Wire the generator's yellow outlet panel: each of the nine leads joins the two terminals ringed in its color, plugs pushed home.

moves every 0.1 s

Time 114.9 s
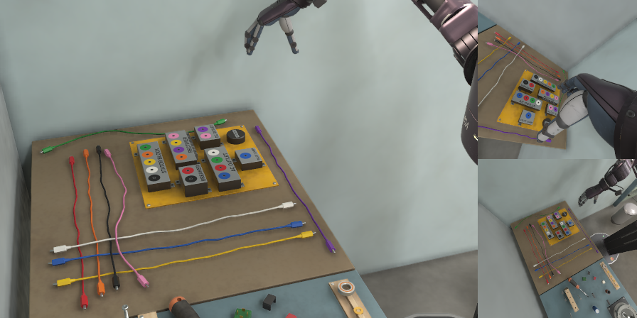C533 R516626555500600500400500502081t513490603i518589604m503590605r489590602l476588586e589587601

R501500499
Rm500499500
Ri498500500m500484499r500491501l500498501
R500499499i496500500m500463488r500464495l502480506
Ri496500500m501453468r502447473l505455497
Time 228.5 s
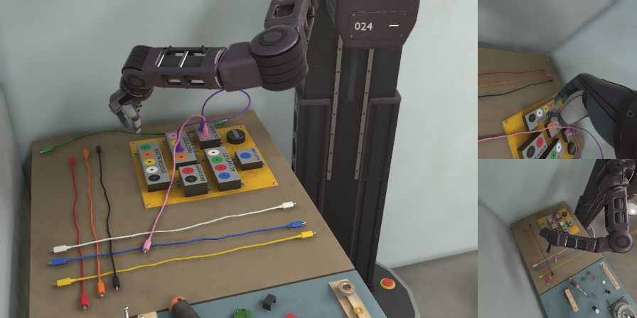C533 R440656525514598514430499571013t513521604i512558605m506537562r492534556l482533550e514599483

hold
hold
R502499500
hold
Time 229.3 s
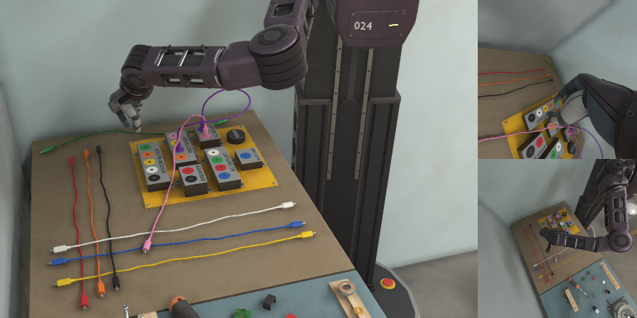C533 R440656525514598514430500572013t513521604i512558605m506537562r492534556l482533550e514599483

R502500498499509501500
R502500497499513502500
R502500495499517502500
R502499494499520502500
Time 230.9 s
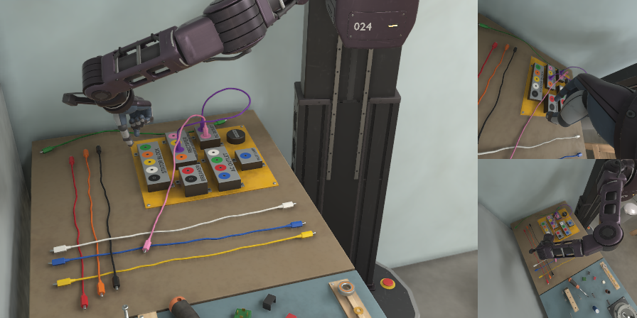C533 R442656515509600498523500597013t513521604i512558605m506537562r492534556l482533550e496585487

R503500493500521502500
R503500494501521502500
R503499494501521502500e478482513
R503499493501521502500e475473517
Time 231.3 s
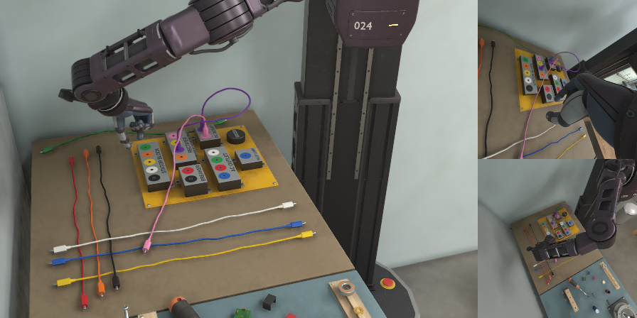C533 R443656512505600498552499585013t513521604i512558605m506537562r492533556l482533550e490582490

R503500493501521502500e474476519
R503500494501521502500e475481520
R503499493501521501500e476486520
R503499493501521501500e477488521
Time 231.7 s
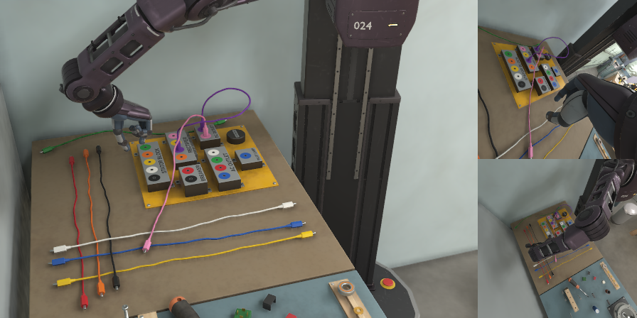C533 R444657509502600498574500568013t513521604i512558605m506537562r492533556l482533550e481574497

R504500493501520501500e478490521
R503500493499519500500e478491523
R503500492495517497500e478494524
R503500492491516495500e479496524
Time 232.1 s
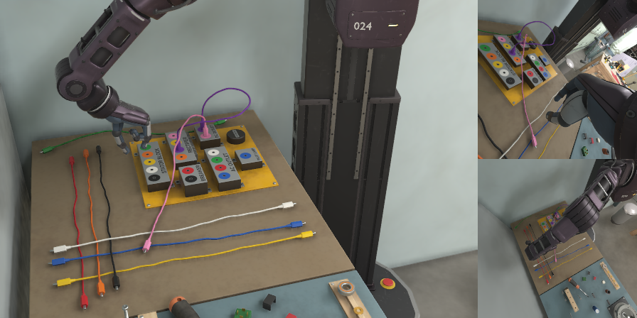C533 R444657506503600495588500548013t513521604i512558605m506537562r492533556l482533550e473570505

R503500491487514494500e482497522
R503500491485513494500
R504500491484512494500
R504500491484511494500
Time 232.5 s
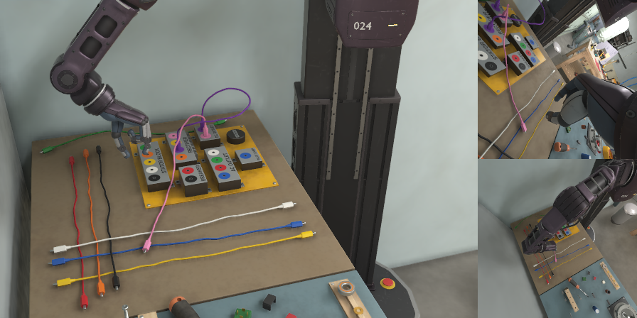C533 R446657501509596474595500532013t513521604i512558605m506537562r492533556l482533550e467568513

R504501490484511495500
R504501490484512496500
R504501491483512497500
R504501491483512497500
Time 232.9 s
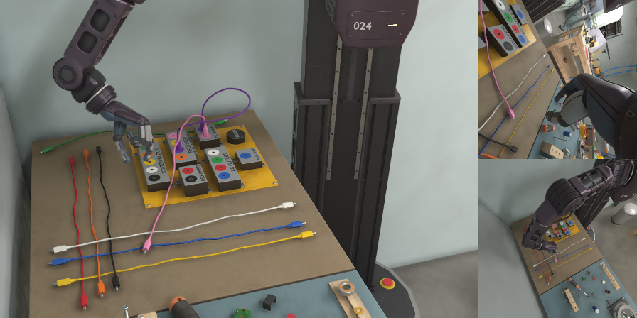C533 R447657497508588453599500517013t513521604i512558605m506537562r492533556l482533550e463568521

R505501491483512498500
R505501491483512498500
R505501490483512499500e488502527
R505502490483511500500e488505528
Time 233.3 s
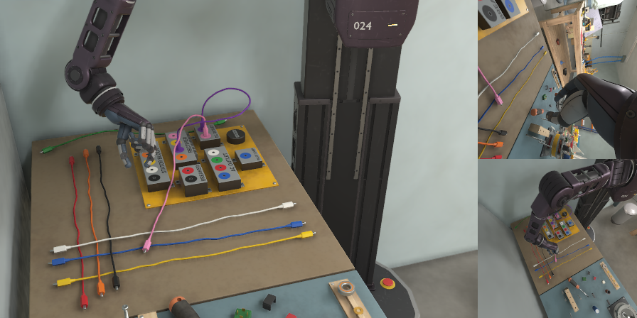C533 R448658492501575434600500500013t513521604i512558605m506537562r492533556l482533550e459567529

R505501491484510501500e490505525
R505501492486509501500
R504500494490507501500
R503501496494505500500
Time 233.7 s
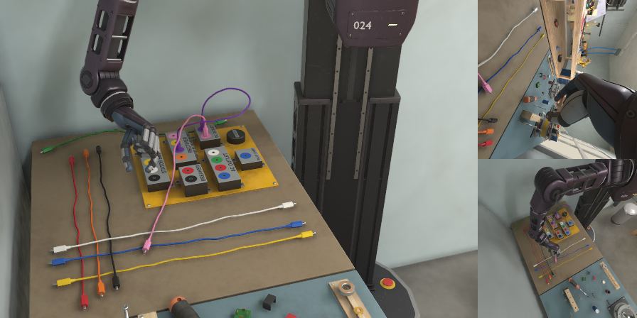C533 R449658489492563423599500490013t513521604i512558605m506537562r492533556l482533550e456569537

hold
hold
R501499500
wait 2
R501501500
R501506500e499508502
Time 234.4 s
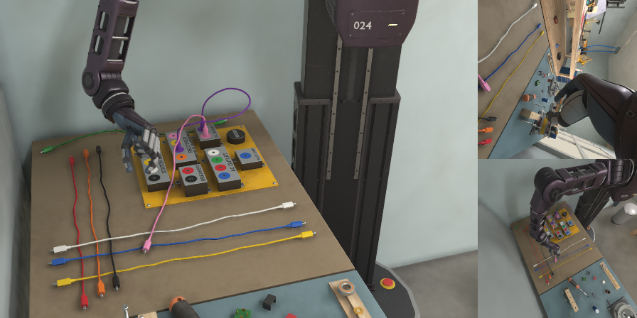C533 R449658488491562422599499488013t513521604i512558605m506537562r492533556l482533550e455570538

R501513500e499515502
R501520500e499522502
R501525500e499527502
R501527500e499528501
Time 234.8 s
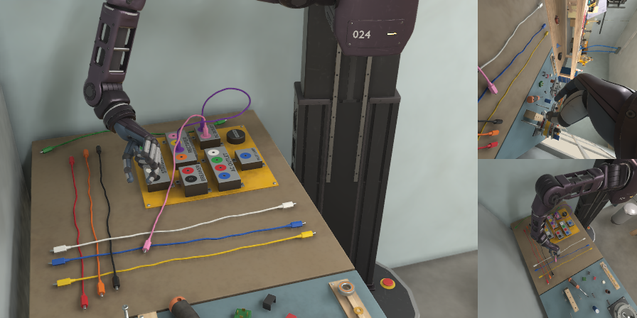C533 R449664488491562422599499488013t513521604i512558605m506537562r492533556l482533550e455577538

R501523500e500525500
R501522500e500524500
R502522501e500524501
R502524500e499526501
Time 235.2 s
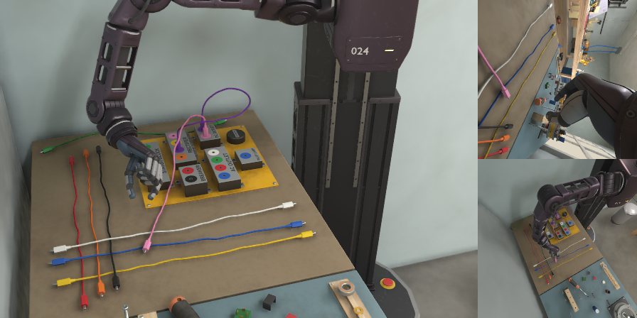C533 R449674489491562422599499488013t513521604i512558605m506537562r492533556l482533550e455586538

R501520500e500522500
R501521500e500523500
R501522500e500524500
R501524500e500526501
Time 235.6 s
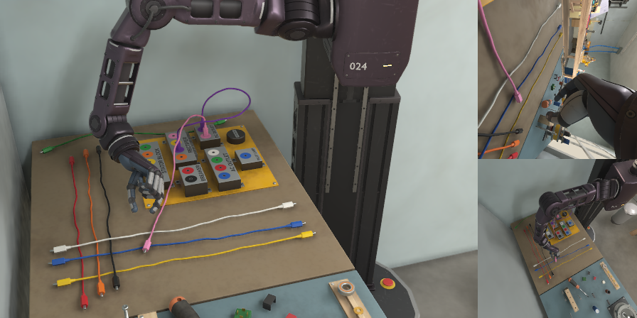C533 R449682489491562422599499488013t513521604i512558605m506537562r492533556l482533550e455595538

R501523500e500525501
R501521500e500523500
R501516500e501519498
R501510500e501512499
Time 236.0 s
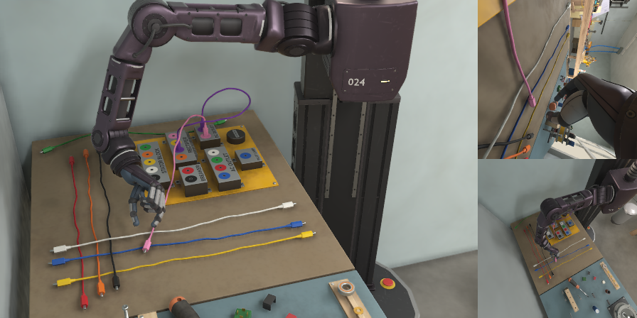C533 R449692488491562422599499488013t513521604i512558605m506537562r492533556l482533550e455604538

Re501505499
hold
hold
hold
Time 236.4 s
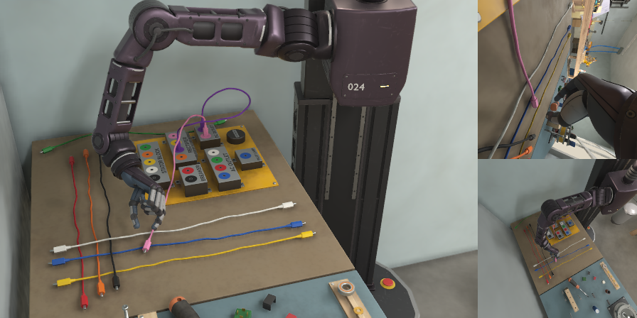C533 R449693488491562422599499488013t513521604i512558605m506537562r492533556l482533550e455604538

hold
R502507504t500502500i501497500
R502514508t501513497i502487497m500500499r500500498l501500499
R502521511499499501500t500504499i500496499m499500500r500500499l500499500
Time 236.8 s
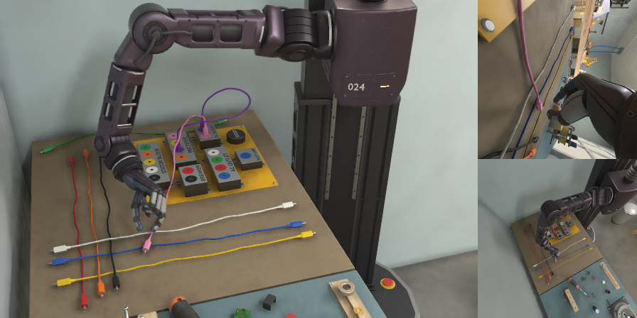C533 R449696490491562422599500488003t513528603i514550604m506537561r492533555l482533549e455607539

R502523511t501514496i502487496m500500498r500501498l500500499e493524518
R502520506t500500501i500500501m500500501r500500501l500500501e494522519
R501514498t501508498i501492498m500500499r500500499l500500499e495520517
R500507491t499491503i498509503m500500501r500500501l500500501e497515513
